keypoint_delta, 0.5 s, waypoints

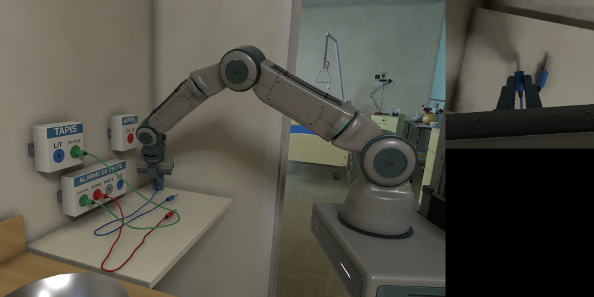R -202 358 1045, 2 90 43, 100 0 -6, 13. Base. Camera 408, 1 20 98, 100 -5 0

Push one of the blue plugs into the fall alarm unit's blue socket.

R525481458458500472426499497 B500500500
